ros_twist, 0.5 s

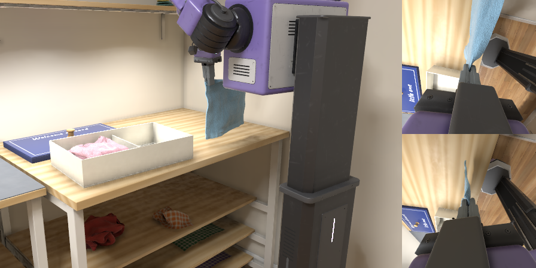R 437 -193 255, -3 17 -98, -87 -49 -6, 6. L 407 1 254, 1 -14 -99, -99 -16 1, 5. Base. Camera -732 873 455, 78 -57 -27, -59 -81 1

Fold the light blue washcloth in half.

right_twist: {linear: {x: 0.000, y: 0.001, z: 0.000}, angular: {x: -0.01, y: 0.00, z: -0.01}}
right_gripper: {position: 0.005}
left_twist: {linear: {x: 0.000, y: 0.000, z: 0.000}, angular: {x: 0.00, y: 0.00, z: 0.00}}
left_gripper: {position: 0.000}
cmd_vel: {linear: {x: -0.188, y: 0.000}, angular: {z: -0.004}}
